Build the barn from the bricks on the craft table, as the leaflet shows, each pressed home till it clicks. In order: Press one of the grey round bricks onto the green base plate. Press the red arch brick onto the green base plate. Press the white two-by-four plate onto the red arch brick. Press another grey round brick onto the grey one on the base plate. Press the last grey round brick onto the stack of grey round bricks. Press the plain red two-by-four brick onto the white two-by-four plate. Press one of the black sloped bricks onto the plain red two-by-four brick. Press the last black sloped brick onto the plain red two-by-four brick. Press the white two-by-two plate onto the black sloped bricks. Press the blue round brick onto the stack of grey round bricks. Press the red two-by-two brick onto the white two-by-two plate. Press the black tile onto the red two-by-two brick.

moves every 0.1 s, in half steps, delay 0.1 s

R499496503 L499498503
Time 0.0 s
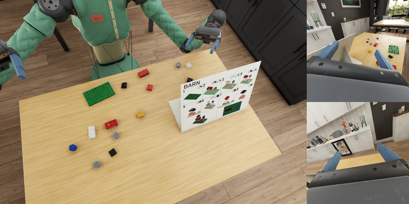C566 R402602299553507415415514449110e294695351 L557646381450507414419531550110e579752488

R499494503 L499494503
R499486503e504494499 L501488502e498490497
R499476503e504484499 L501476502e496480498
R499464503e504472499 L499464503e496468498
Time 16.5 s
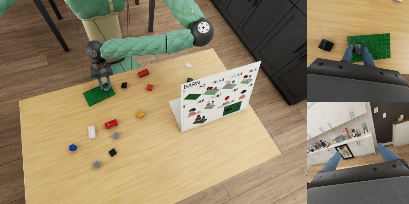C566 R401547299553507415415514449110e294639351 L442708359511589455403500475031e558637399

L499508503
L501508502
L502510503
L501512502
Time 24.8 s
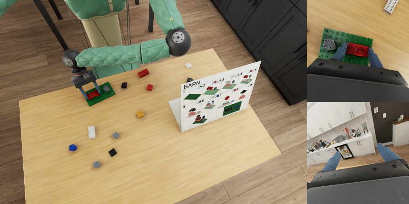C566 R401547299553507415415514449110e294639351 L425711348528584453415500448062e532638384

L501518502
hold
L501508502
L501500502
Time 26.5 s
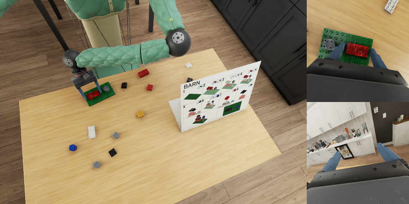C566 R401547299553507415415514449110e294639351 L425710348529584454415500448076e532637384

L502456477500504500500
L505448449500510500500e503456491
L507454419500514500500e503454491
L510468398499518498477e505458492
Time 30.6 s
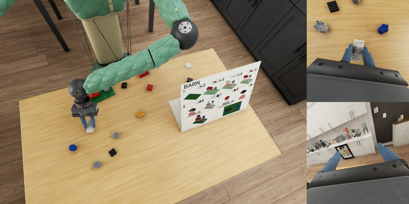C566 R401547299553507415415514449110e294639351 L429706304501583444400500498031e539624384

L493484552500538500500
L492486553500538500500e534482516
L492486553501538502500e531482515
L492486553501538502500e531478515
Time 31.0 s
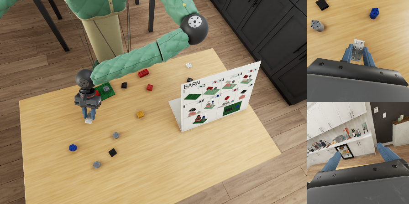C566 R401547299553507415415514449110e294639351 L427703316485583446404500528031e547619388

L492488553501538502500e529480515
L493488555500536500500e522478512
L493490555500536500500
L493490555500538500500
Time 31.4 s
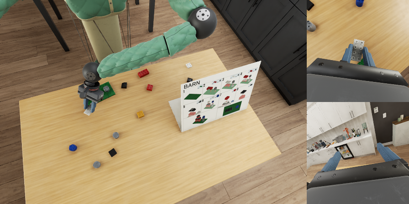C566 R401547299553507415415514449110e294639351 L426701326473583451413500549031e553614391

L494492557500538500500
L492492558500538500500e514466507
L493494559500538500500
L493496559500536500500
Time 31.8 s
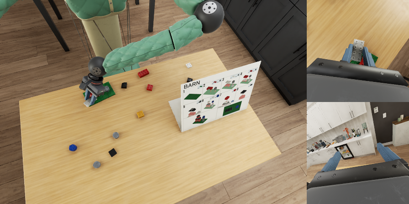C566 R401547299553507415415514449110e294639351 L424700337461583460429500571031e558608394

L494500557501534502500
L495506551503530501500e501474497
L497512543502522499500e495480496
L499516527500514500500e491492494
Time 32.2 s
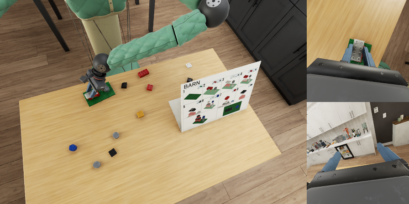C566 R401547299553507415415514449110e294639351 L423701347453583469445500584031e559603395

L498516516
L500510507500502500500
hold
hold
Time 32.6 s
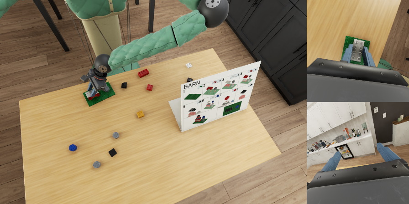C566 R401547299553507415415514449110e294639351 L423704349452583471448500585031e559604395

hold
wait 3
L501506502
L499512503
L499512503
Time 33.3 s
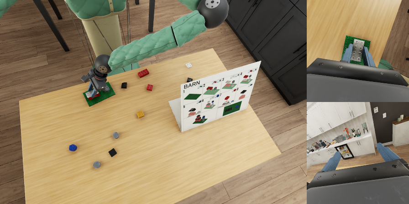C566 R401547299553507415415514449110e294639351 L423706348452583471448500585031e559606394

L501508502
L502508503
L501510504
L501516504
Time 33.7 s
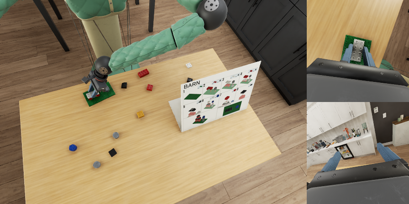C566 R401547299553507415415514449110e294639351 L423707348452583471448500585031e559607395

L501524504
L499526503
L499520503
L499512503e486498490
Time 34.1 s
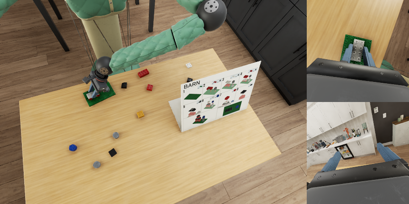C566 R402547299553507415415514449110e294639351 L423708348452582470448500585031e560610395

L499504503e489488490
L499502503
hold
hold
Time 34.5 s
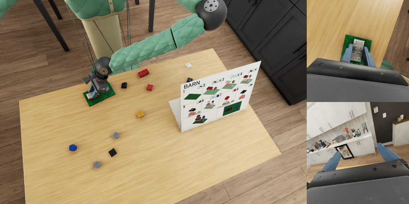C566 R401547299553507415415514449110e294640351 L423708348452583471448500585031e559608395

hold
hold
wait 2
L501512504
L501522504
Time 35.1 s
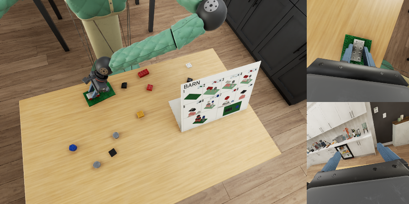C566 R401547299553507415415514449110e294639351 L423708348452583471448500585031e559608395

L501526504
hold
L499516503
L499504503
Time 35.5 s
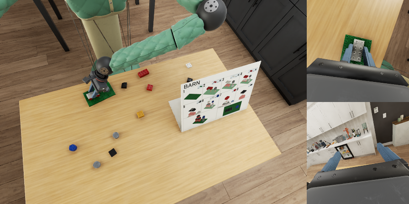C566 R401547299553507415415514449110e294640351 L423708348452582470448501585031e560610395

L499500503
hold
L499500506
hold
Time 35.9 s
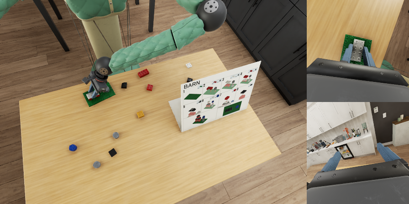C566 R401547299553507415415514449110e294639351 L423708348452583470448500585031e559609395

L499500506502500499514
L501500504
L501498504
L502496503500500500500
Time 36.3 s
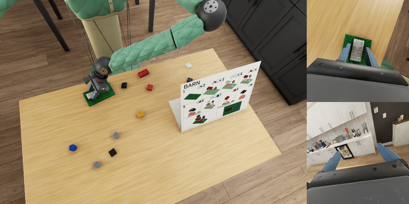C566 R401547299553507415415514449110e294639351 L423709348453583471447500585045e559609395

L501492502e491490494
L501484502e491484494
L501472497500498500500e494476494
L507466474500492500500e494476494
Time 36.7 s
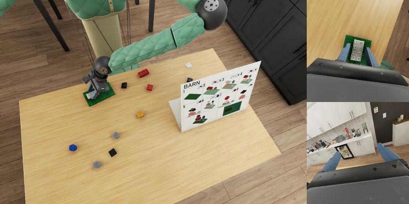C566 R401547299553507415415514449110e294639351 L423706348453583470447500585045e559606394

L513462444500484500509e487478492
L519466416498478501500e486484490
L520478403498472501500e485500488
L523486399498470501500e477512484
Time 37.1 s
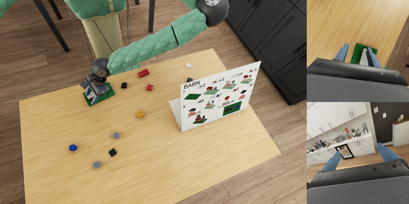C566 R401547299553507415415514449110e294639351 L426700332457583464435500576054e557603393

L523488397498468501500e475516483
L525490395498468501500e471520481
L525492395498468501500e467522479
L524494398498468501500e459518474
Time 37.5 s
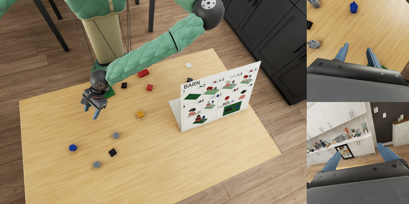C566 R401547299553507415415514449110e294639351 L431698310466582455420500560054e553605390

L524496398498468501500e456518473
L526496397497468499500e454522473
L525494395497470499500e448524472
L524500401497470499500e446526473
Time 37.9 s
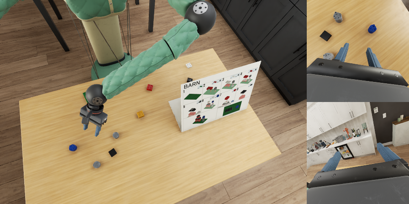C566 R401547299553507415415514449110e294639351 L435699289476582448409500541054e545608386

L524498398497470499500e436528468
L522506402497472499500e432534468
L523506406497476499500e434534472
L517508427498482501500e438534474
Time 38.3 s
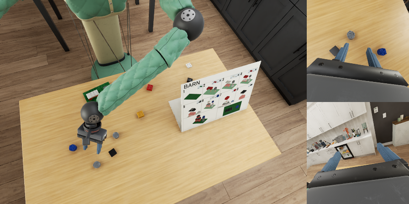C566 R401547299553507415415514449110e294639351 L439699267487582444403500523054e534611381

L513514446498488501500e445534478
L506510465497492499500
L504512483
L501506494
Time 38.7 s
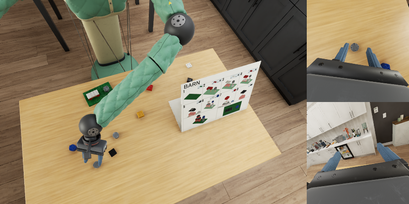C566 R401547299553507415415514449110e294639351 L441703259490581442401500517054e528615379

L502502499
hold
hold
hold
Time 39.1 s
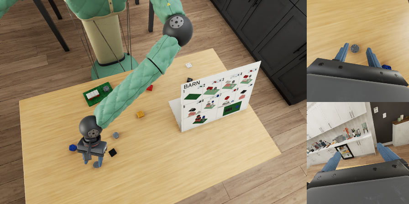C566 R401547299553507415415514449110e294639351 L441703258491581442401500517054e527615378

hold
hold
L501494504
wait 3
L506498498
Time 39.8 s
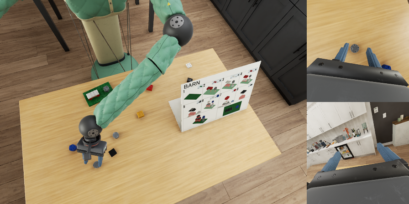C566 R401547299553507415415514449110e294639351 L441703258491581442401500517054e527615378

L508504495
L508522495
L506538498
L504542499
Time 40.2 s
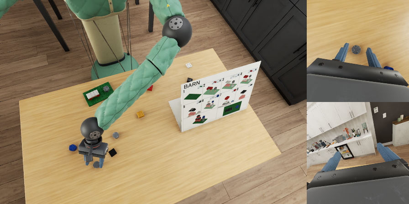C566 R401547299553507415415514449110e294639351 L442708257490581442401500517054e526619378

L503534501500500500490
L501518504
L502504503
L502498503
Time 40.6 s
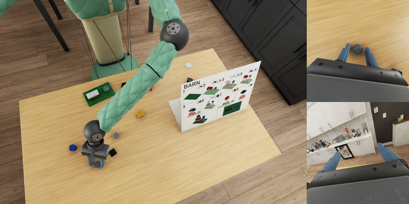C566 R401547299553507415415514449110e294639351 L442713256490581442401500517044e525622379

L502498503500500500475
hold
hold
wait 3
L501486504
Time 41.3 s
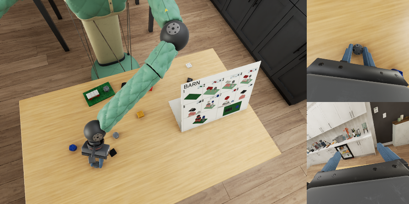C566 R401547299553507415415514449110e294639351 L442713256490581442401500517031e525622379

L500474512
L500462536500504500500
L498458566500508500500e539476513
L497462590500510500500e550470518
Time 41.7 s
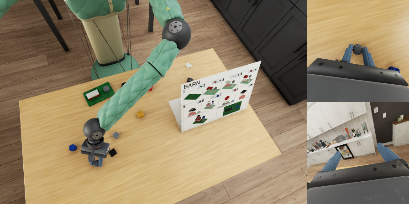C566 R401547299553507415415514449110e294639350 L442708261490581442402501518031e531617380

L497470602501512502500e556476523
L497478609501514502500e559484528
L497484609501514502500e554490527
L496484610500514500500e548488526
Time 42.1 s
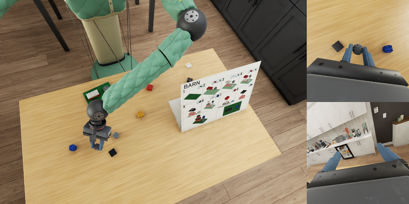C566 R401547299553507415415514449110e294639351 L442703284484581443404500528031e545611386

L496486610502516499500
L496486610502516499500
L497488612501516502500e546494530
L496490610501514502500e539494527
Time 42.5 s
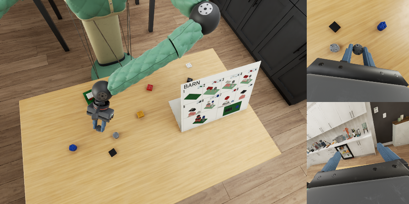C566 R401547299553507415415514449110e294639351 L442700303479581445407501536031e557609393

L497490609500514500500e537500528
L496490610502514499500e537498528
L497494612500514500500e539502530
L498496611500514500500e536504529
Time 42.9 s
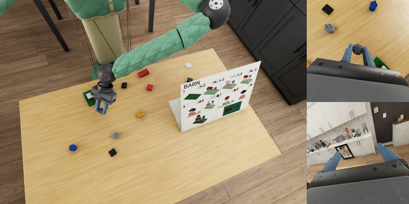C566 R401547299553507415415514449110e294639351 L442699325474581448411500545031e566608400

L498496611501514502500e533502529
L496498608503514501500e529508526
L496502600502512499500e524512522
L497508583500508500500e515516516
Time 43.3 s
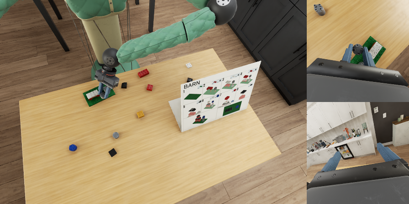C566 R402547299553507415415514449110e294639351 L441699347468581451416500554031e573610406

L498512563500506500500
L499518539
L499514520500502500500
L501510509
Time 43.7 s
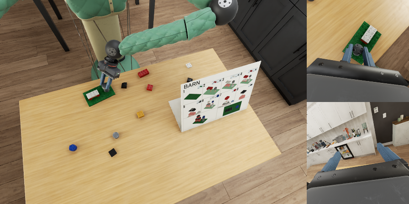C566 R401547299553507415415514449110e294639351 L441702358467581452418500557031e575614408

hold
hold
hold
hold
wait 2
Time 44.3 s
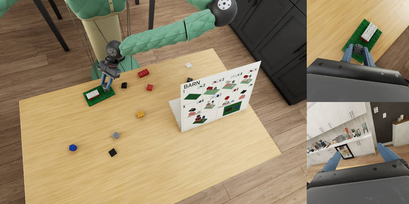C566 R401547299553507415415514449110e294639351 L441703359467581452418500557031e575614408

hold
hold
L501500502
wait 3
L499504503
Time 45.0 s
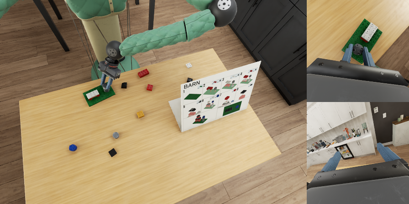C566 R401547299553507415415514449110e294639351 L441703359467581452418500557031e575614408

L498510504
L498512504
L499508503e495506496
L501508502e494500494
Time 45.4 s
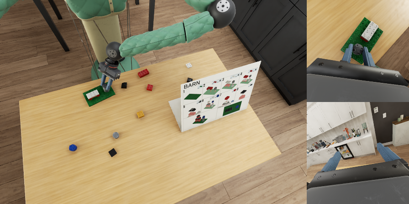C566 R401547299553507415415514449110e294639351 L441705359467581452418500557031e575617408

L501510502
L499514503
L501518502
L501518502
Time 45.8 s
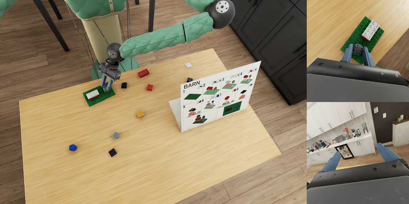C566 R401547299553507415415514449110e294639351 L441707359466581451418500557031e575618408

hold
L502510503
L502502503
L501500504
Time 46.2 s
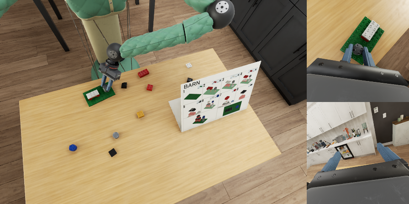C566 R401547299553507415415514449110e294640351 L441707359466581451418500557031e575618408

hold
hold
hold
L499496503500500500500
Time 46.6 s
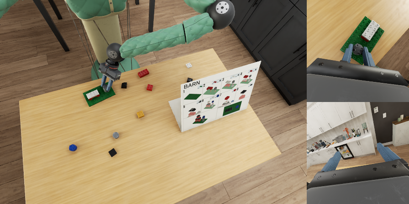C566 R401547299553507415415514449110e294639351 L441707359467581452418500557031e575618408

hold
hold
hold
L502498503498500501514
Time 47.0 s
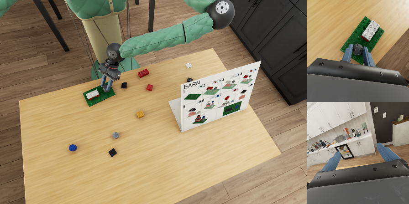C566 R401547299553507415415514449110e294639351 L441707358467581452418500557031e575618408

L502498503500500500500
hold
hold
hold
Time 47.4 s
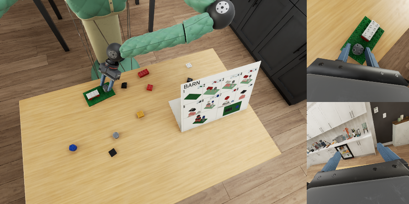C566 R401547299553507415415514449110e294639351 L441707359467581452418500557045e575618408

hold
L499496503
L499486503
L501476502500498500500
L507462486500496500500e498466494
L514452462500492500509e493454490
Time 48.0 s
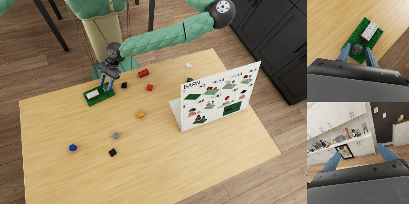C566 R401547299553507415415514449110e294639351 L441703358467581452417500556045e575615408

L524456434502484499500e492458488
L530472414502478499500e488476486
L535488403502476499500e481488481
L537492399502476499500e481496481
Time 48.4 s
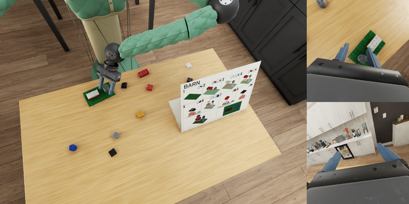C566 R401547299553507415415514449110e294639351 L446697341474582449410500544054e573609406

L537494399502474499500e476498478
L537498402502474499500e472506475
L534500402500474500500e467506471
L535504403500476500500e468512473
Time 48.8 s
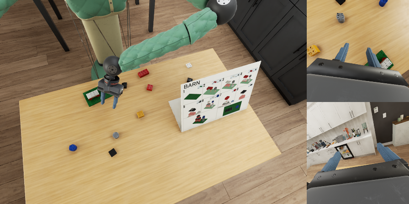C566 R401547299553507415415514449110e294639351 L453697322483583447404500530054e568608402

L534508406500478500500e464514471
L534510409502478499500e460514469
L527514425502482499500e461516470
L518516443499488498500
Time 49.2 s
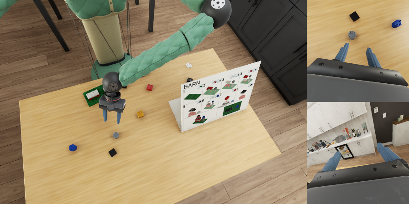C566 R401547299553507415415514449110e294639351 L459700301493584446401500513054e562609397

L511516466
L505512482500498500500
L503508493
L500504500
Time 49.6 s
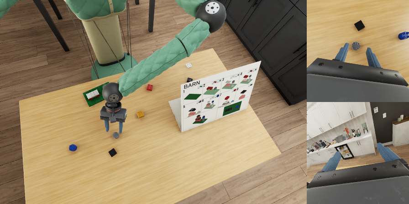C566 R402547299553507415415514449110e294639351 L461703295494584446401500510054e560612395

L501500502
hold
hold
hold
L503512498
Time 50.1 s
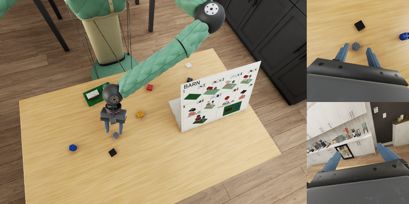C566 R401547299553507415415514449110e294639351 L461703295494584446401500510054e559612395

L507530493
L505544490e482532490
L502542489498500501490
L500530493
